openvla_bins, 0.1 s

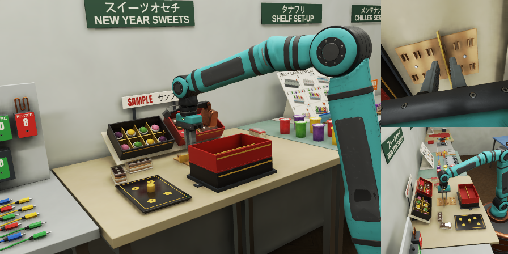R 1 71 1283, 7 97 21, -54 -14 83, 20. Camera 1246, -7 -97 -22

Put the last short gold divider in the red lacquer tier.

129 135 129 128 128 128 47
